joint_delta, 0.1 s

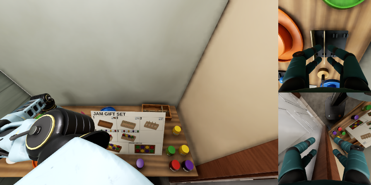R joints 19 133 25 131 -30 91 134, 259 -228 497, 0 0 -100, 0 100 0, 45, tips 19 -31 131, 19 30 131, -19 30 131, -19 -30 131. L joints 114 136 -122 67 -100 70 -15, 17 709 77, 0 0 -100, 68 74 0, 14, tips 19 15 131, 19 -15 131, -19 -15 131, -19 15 131. Torso joints 843. Base. Head 40 45. Camera 112 53 708, 54 45 -71, 64 -77 0

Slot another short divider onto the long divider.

R500500500500500500500499t500500500i500500500m500500500r500500500 L523496469478498481494498t500498500i500503500m500503500r500498500 B500500500
